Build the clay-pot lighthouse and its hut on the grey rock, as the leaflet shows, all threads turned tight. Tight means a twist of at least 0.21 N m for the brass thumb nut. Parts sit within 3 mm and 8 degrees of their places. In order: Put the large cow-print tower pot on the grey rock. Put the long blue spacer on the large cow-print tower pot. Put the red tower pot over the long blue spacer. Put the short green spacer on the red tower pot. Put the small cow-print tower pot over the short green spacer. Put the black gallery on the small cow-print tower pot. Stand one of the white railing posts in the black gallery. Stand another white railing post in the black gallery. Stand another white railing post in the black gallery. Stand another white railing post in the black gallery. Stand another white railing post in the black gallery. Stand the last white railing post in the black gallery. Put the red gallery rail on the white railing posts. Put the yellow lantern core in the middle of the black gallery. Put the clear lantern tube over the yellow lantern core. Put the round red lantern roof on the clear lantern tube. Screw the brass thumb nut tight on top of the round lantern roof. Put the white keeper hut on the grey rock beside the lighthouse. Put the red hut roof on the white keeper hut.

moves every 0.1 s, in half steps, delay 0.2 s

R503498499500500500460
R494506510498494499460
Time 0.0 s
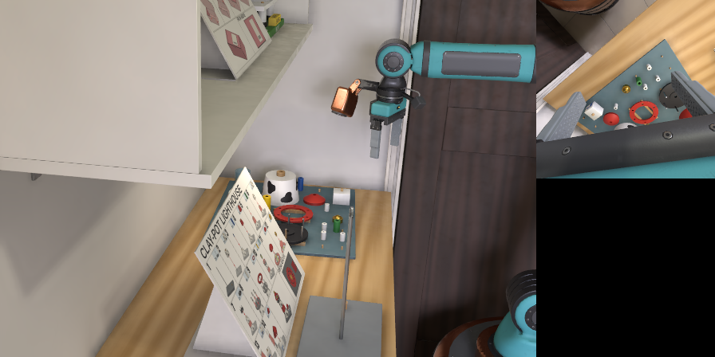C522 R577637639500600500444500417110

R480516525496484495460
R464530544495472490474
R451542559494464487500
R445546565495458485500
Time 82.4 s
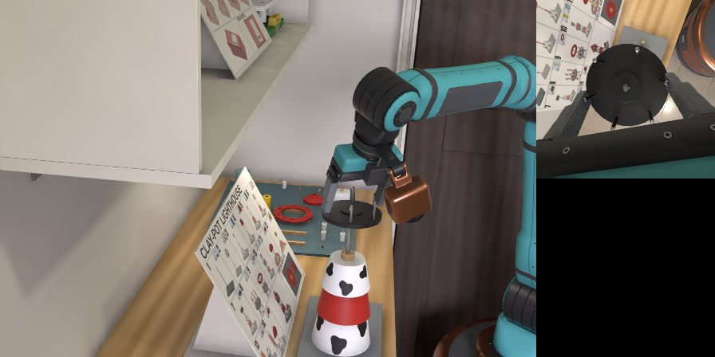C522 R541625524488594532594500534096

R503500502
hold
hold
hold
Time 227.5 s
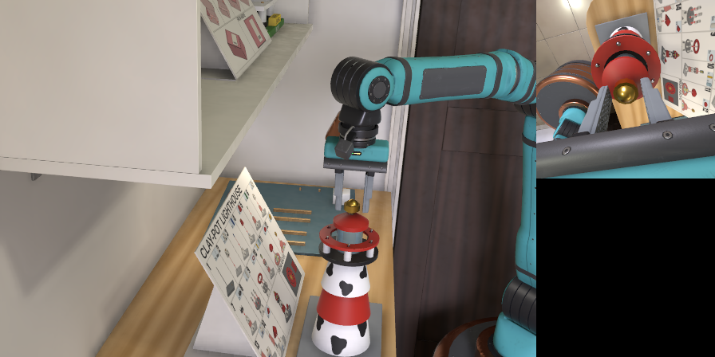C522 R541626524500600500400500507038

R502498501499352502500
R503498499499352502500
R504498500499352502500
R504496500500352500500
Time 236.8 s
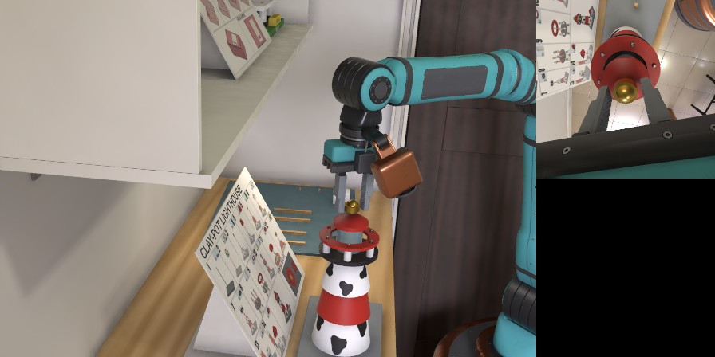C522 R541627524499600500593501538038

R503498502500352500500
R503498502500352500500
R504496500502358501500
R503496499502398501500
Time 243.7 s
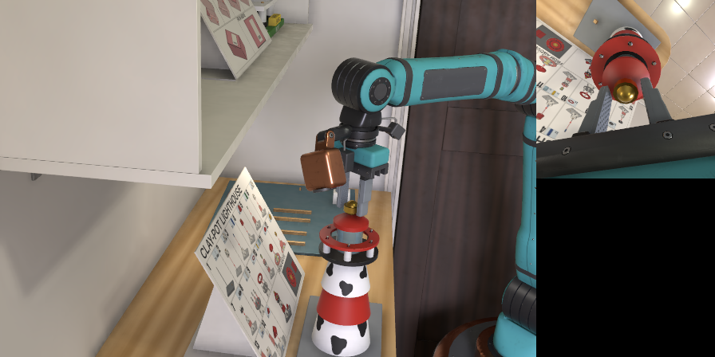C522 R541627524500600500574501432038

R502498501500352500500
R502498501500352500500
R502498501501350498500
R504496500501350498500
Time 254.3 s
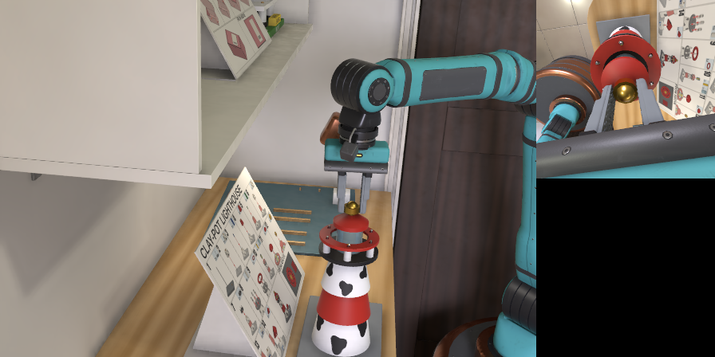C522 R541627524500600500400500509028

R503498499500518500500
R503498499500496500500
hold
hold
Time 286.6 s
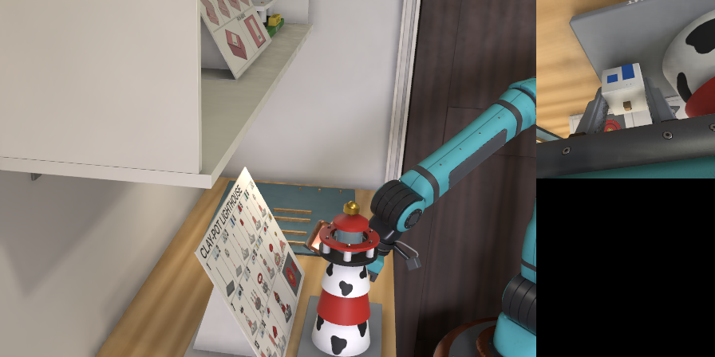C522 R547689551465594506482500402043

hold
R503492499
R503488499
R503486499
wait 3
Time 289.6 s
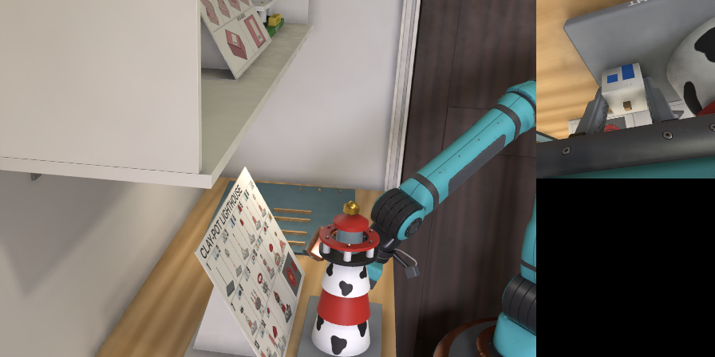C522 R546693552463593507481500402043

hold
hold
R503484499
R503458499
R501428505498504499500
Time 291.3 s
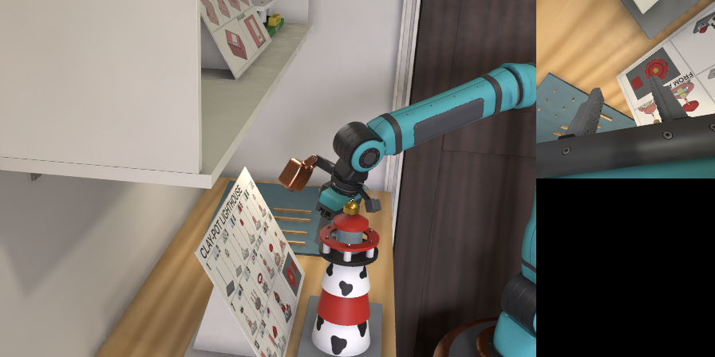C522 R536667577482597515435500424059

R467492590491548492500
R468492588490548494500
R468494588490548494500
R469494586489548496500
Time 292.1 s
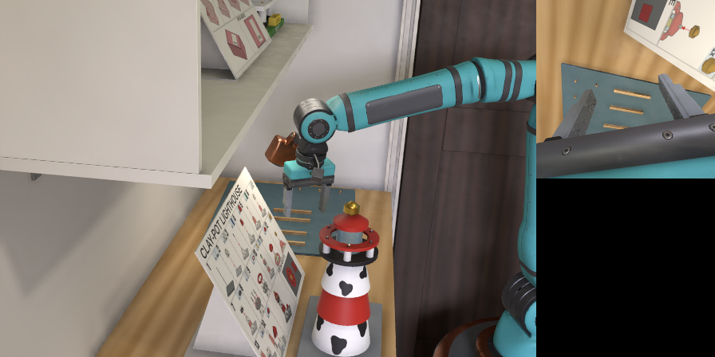C522 R525665605497600508405500468080

R469498582488550500500
R469498582488550500500
R469498582488548500500
R468498584487548502500
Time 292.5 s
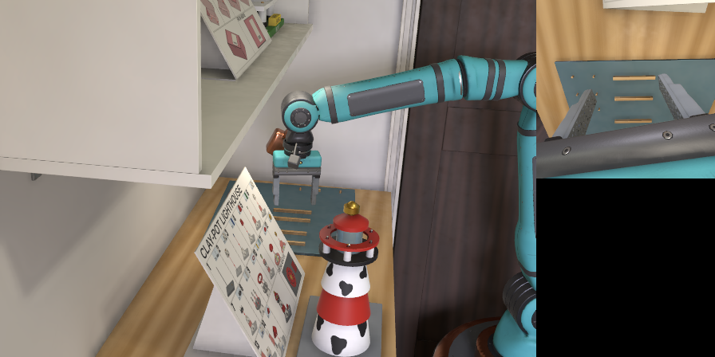C522 R520665618500600502400500495080

R468500584489548503500
R468500584488548504500
R469502582488548504500
R468502581488548504500
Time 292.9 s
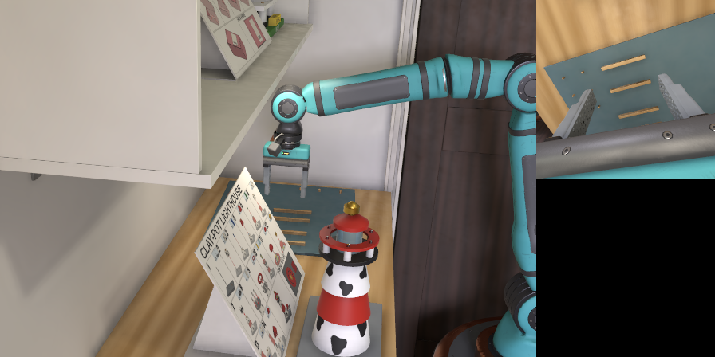C522 R514665632499600495402500522080

R468502584490548505500
R468502584489548507500
R468502584490548508500
R466504584490550508500
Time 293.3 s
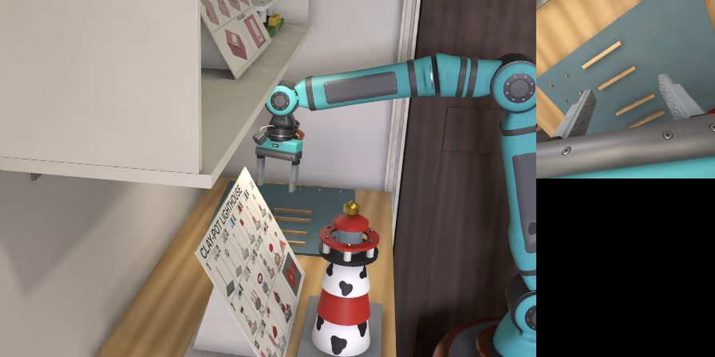C522 R509666645495599489412500547080

R467504585490550508500
R467504585492548509500
R466504587491548511500
R465506586493548512500
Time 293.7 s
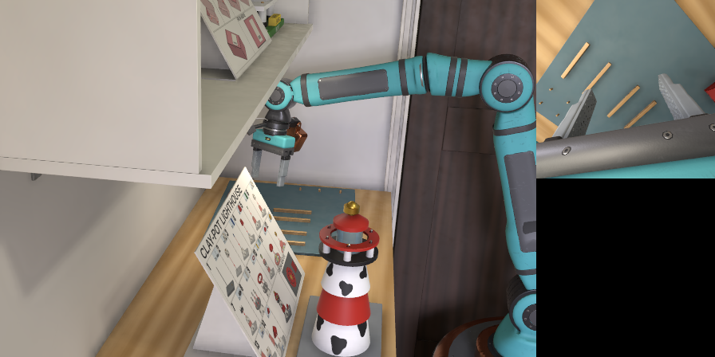C522 R503667658487598486428500569080

R466506587493548512500
R465510589495548513500
R463512590496548511500
R463514592497550512500
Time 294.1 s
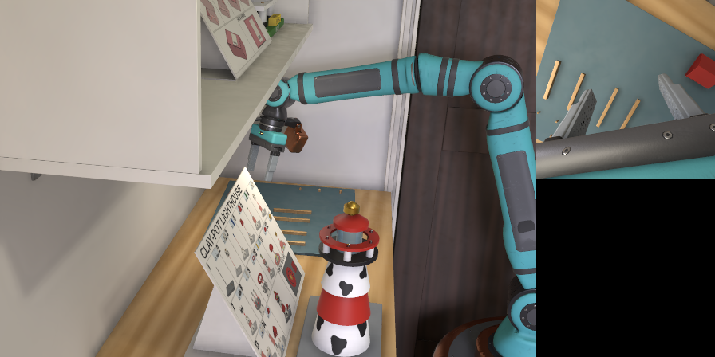C522 R497668672478597486448500586080

R461516593497550512500
R462524594496550514500
R462532594499548513500
R464544591499548513500
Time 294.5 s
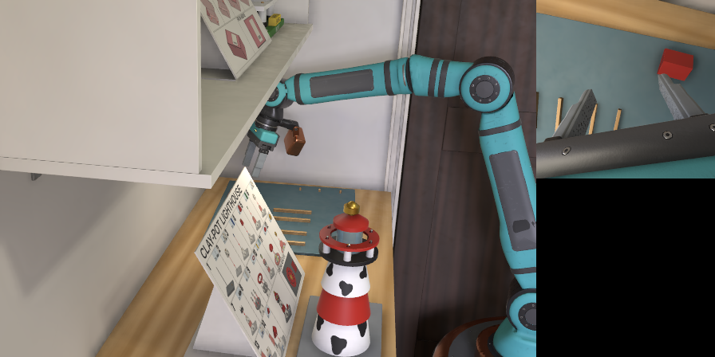C522 R491671686468594491474500596080

R467560583501548514500
R473570565502542513500
R483570544501534510500
R493556524500524507500
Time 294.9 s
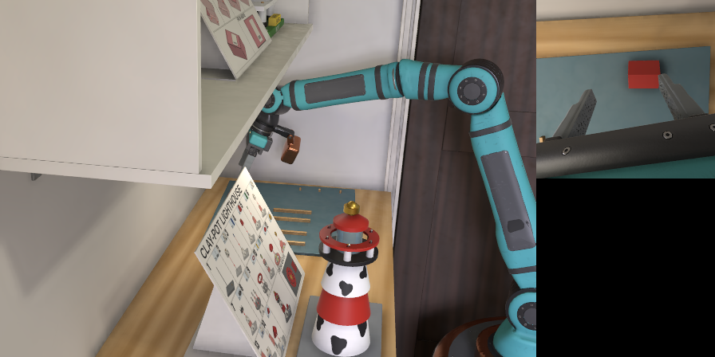C522 R485678701461592500500501600080

hold
hold
R503502499502502501500
hold
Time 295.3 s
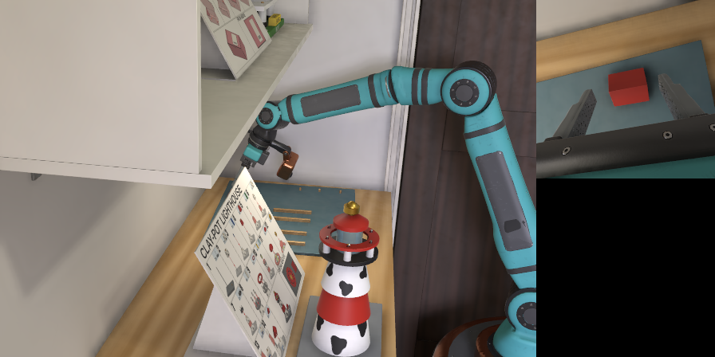C522 R482688706457590506516501599080

hold
hold
R502506501500500500492
R503518499
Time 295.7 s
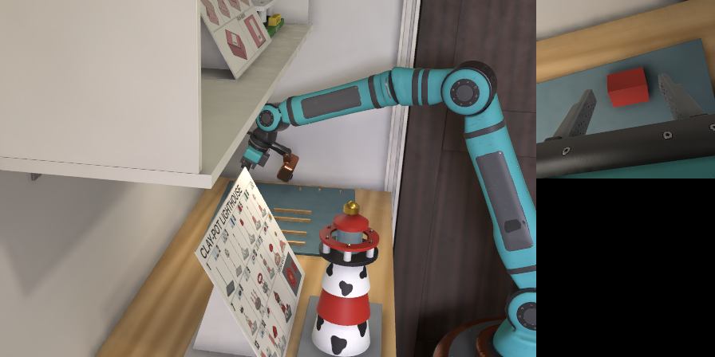C522 R482689706457590507517500599080

R503528499
R503534499
R503530499
R503524499
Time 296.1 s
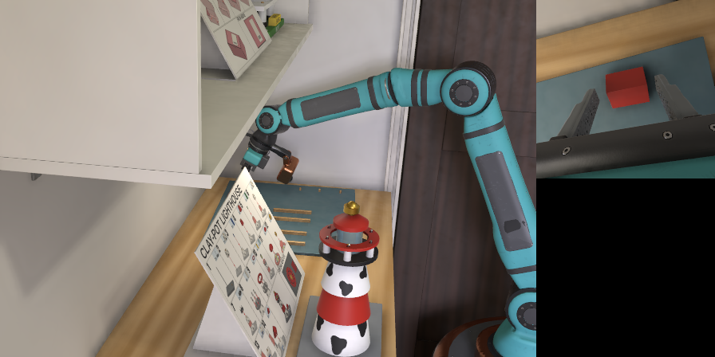C522 R482691706457590507517500599072

hold
hold
hold
R500498500500500500460
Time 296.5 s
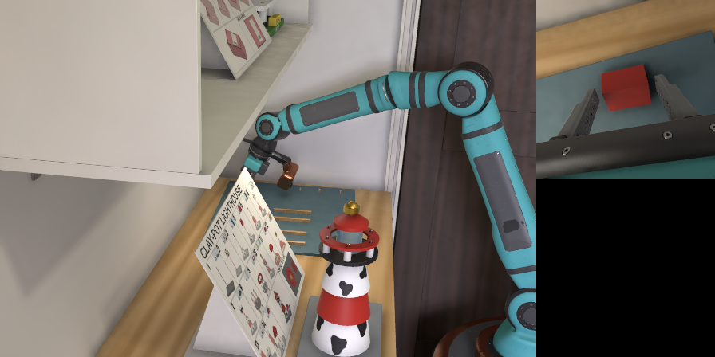C522 R482695706457590507517500599072

R500498500500500500460
R500498500500500500460
R503498499500500500490
R503494499500500500490
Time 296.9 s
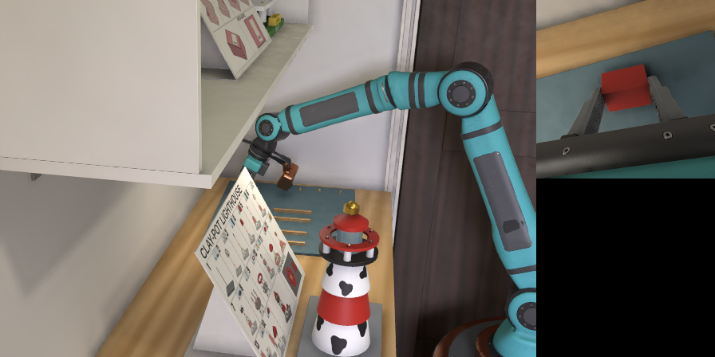C522 R482696706457590507517500599055

R503480499500500500490
R504464498
R510458483500496500500
R519462460500492500500
R533470429500484500500
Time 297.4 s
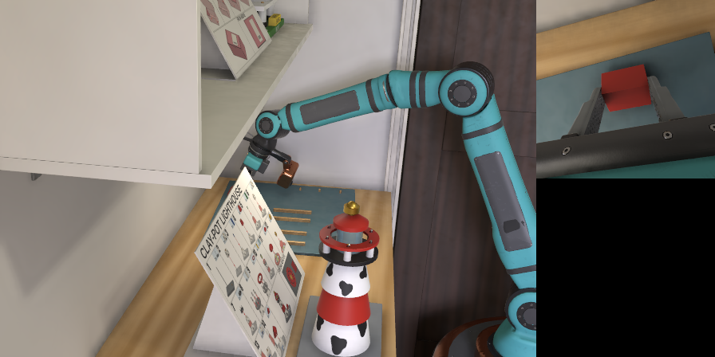C522 R483693706457590507517500599055

R547474402500476500500
R557478382500470500500
R562480374500466500500
R565482369500464500500
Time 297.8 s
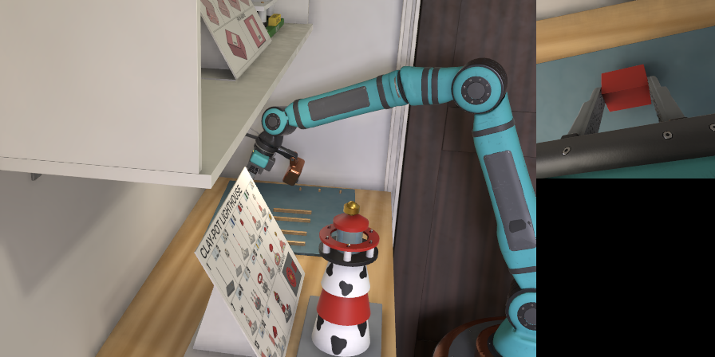C522 R488688695456590504508500600055

R564484366500462500500
R564484366498460499500
R564484366498460499500
R563484368498458499500
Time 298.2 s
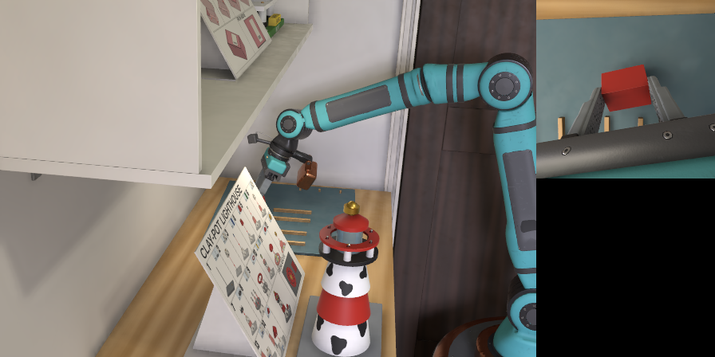C522 R497686674456590495488499599055

R564484366498458499500
R563482368500456500500
R563480368499456502500
R563480368497456501500
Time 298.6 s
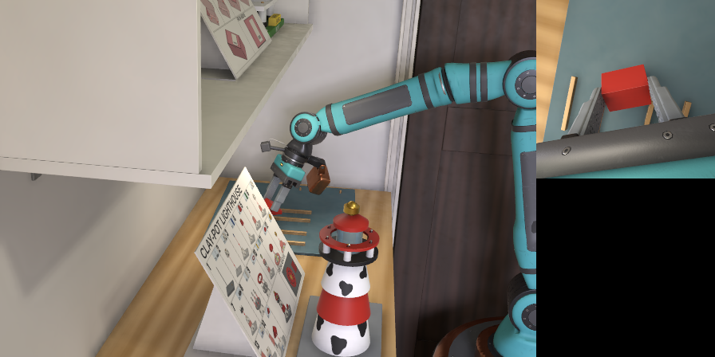C522 R507684653459590485466500594055

R563478368498456499500
R561478367498456499500
R558476365500456500500
R556478363500456500500
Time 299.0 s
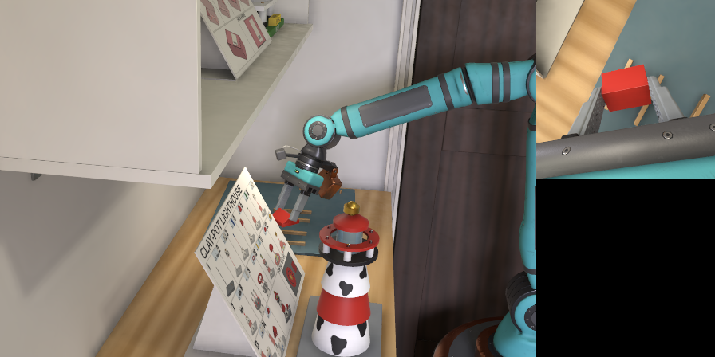C522 R517681632463590476444500583055

R554478364500456500500
R554482364498456499500
R552484363498458499500
R550488362498458499500
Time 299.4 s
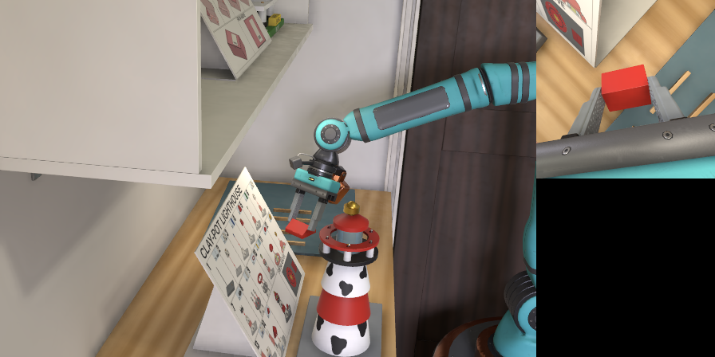C522 R526678610470590469426499568055

R551490360497460501500
R551492360497460501500
R551494360498462499500
R549498359500462500500
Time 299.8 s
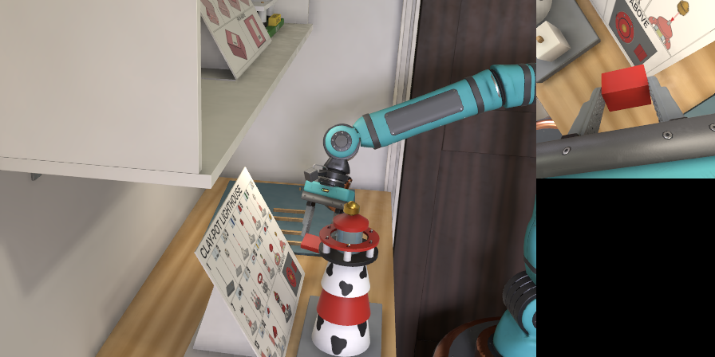C522 R534677588478590462413500549055

R548502361500464500500
R546506369498468499500
R543510386498472499500
R532516416498480499500
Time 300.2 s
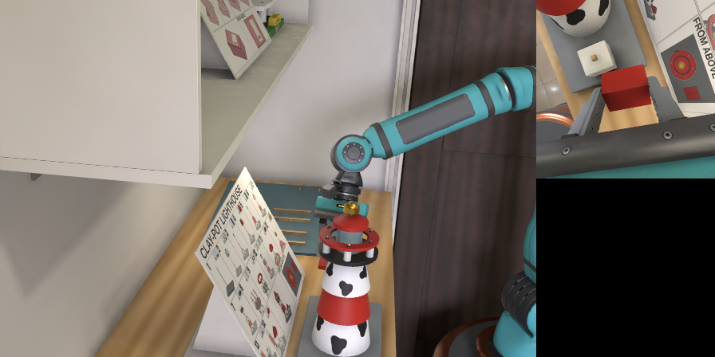C522 R541677566486590459405500530055

R520520447498486499500
R509516473
hold
hold
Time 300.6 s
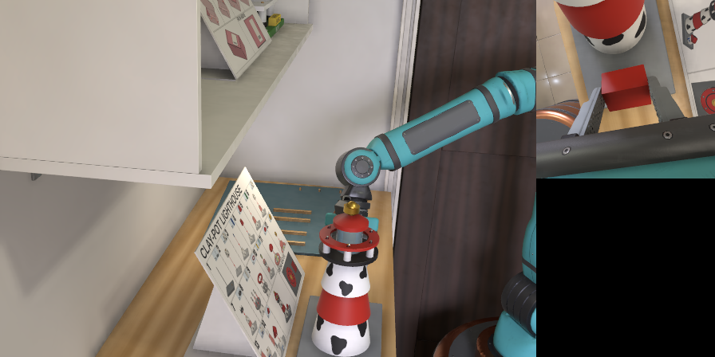C522 R546680553492590457402500520055

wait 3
R503498499499500502500
R503502499
R503506499
R502508501
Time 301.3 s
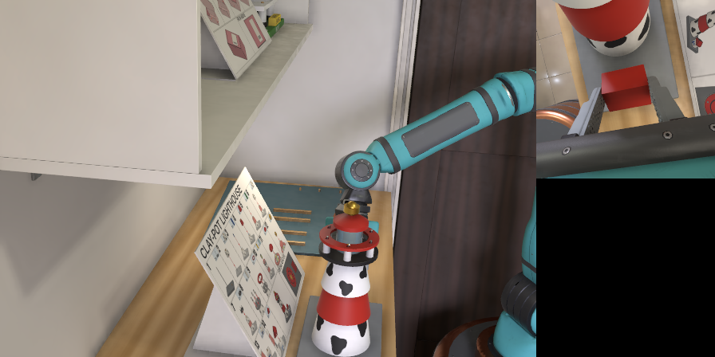C522 R546681552492590457402501519055

R502510501
R502510501
R503512499
R503510499
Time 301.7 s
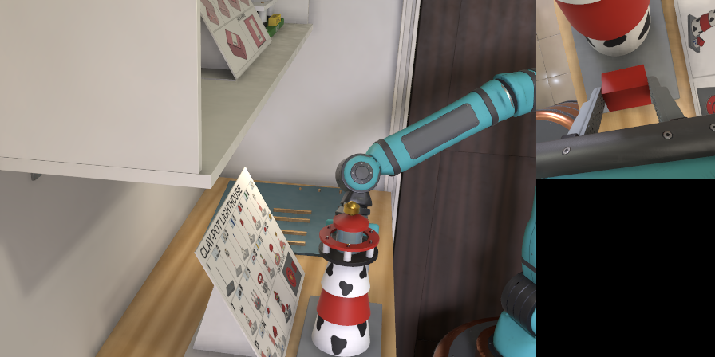C522 R546682552492590456402500519055

hold
hold
hold
R502498501
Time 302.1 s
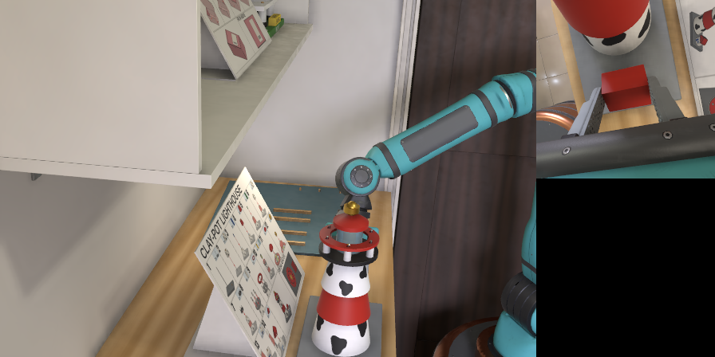C522 R546684551492590456402500519055

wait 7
R503498499500500500510
hold
hold
R502496501
R502492501
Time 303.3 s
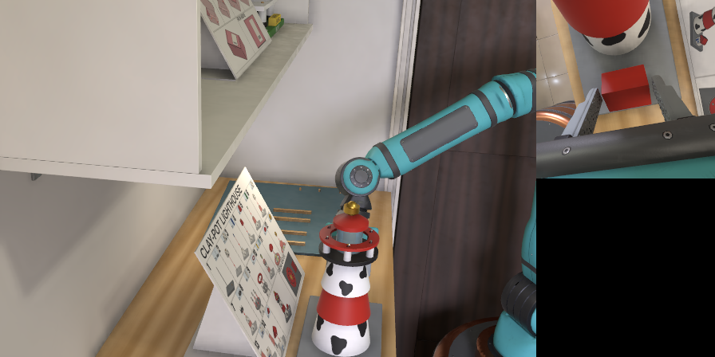C522 R546684551492590456402500519065

R503474502
R504456500
R506446501
R509446501
R521454501
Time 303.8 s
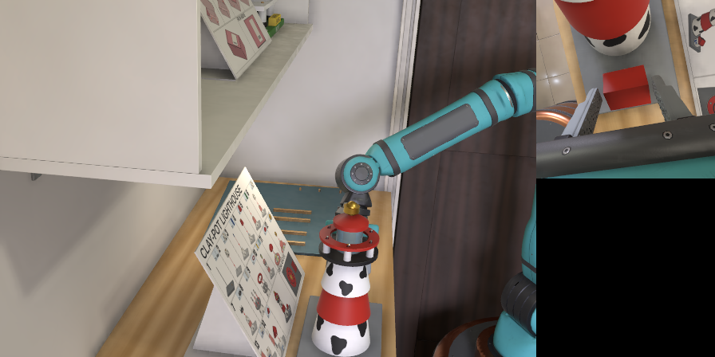C522 R546682552492590456402500519065

R535462500
R557466502
R576468501
R595468501
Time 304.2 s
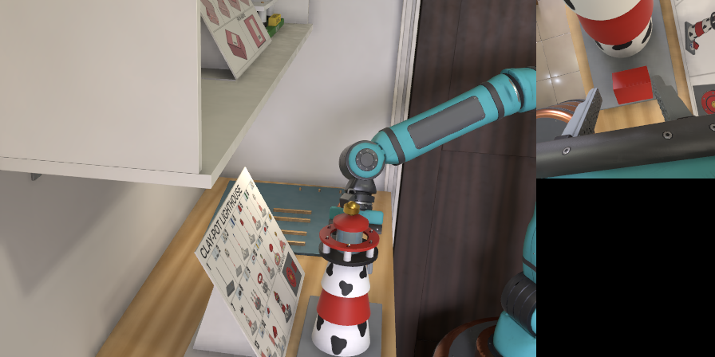C522 R548674552492590456402500519065

R602470501
R595474501
R580480503
R550486502
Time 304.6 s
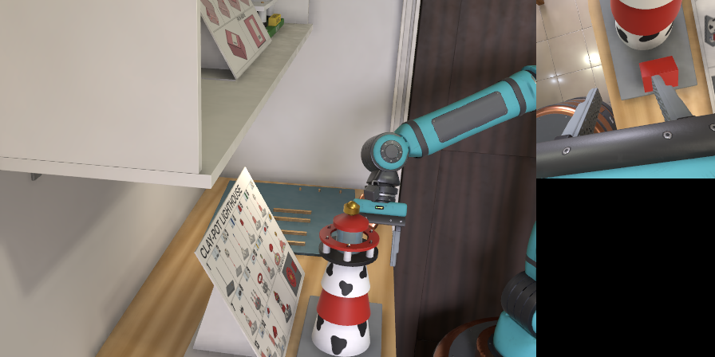C522 R562669552492590456402500519065

R528492500
hold
hold
hold
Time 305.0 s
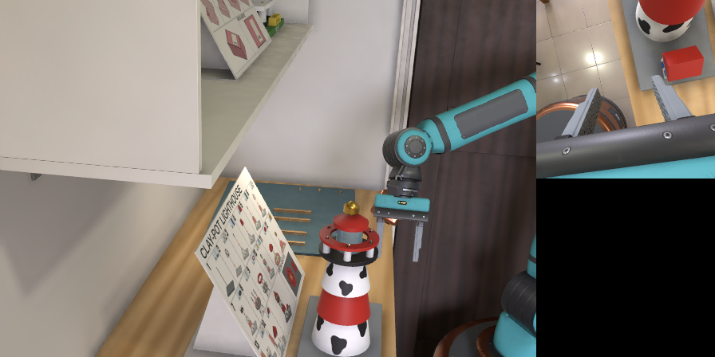C522 R571667552492590456402500519065

hold
hold
hold
hold
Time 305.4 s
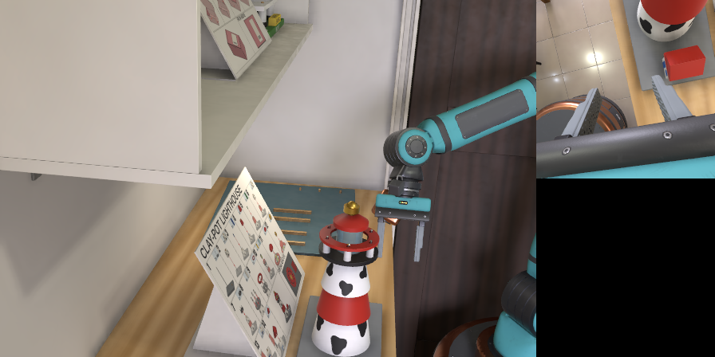C522 R572667552492590456402500519065

hold
hold
hold
hold
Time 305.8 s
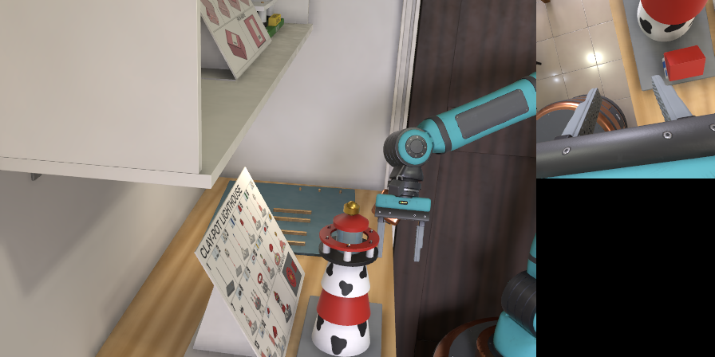C522 R572667552492590456402500519065

done
